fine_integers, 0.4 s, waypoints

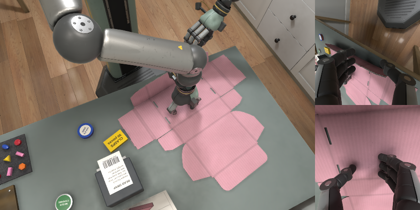R 522 -66 21, 1 1 -100, 1 100 1, 52, tips 0 -35 145, 23 32 147, 0 34 147, -23 32 147. L 358 124 84, 0 -60 -80, 0 80 -60, 56, tips 0 38 145, 23 -35 147, 0 -35 147, -23 -35 147. Base. Camera 769 -356 835, -34 24 -91, 58 81 0
52165,-6648,2059,100,31359,138,5214,0,-3542,14496,2303,3215,14669,0,3442,14683,-2303,3169,14683,35808,12389,8353,57,29800,-9865,5586,0,3812,14548,2303,-3545,14678,0,-3544,14678,-2303,-3544,14678,0,0,0

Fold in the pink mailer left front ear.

51835,-6894,772,159,31324,179,5249,0,-3700,14518,2303,3865,14749,0,3381,14684,-2303,3208,14662,36329,12252,8171,56,29823,-9830,5644,0,3759,14545,2303,-3547,14692,0,-3547,14692,-2303,-3547,14692,0,43,1
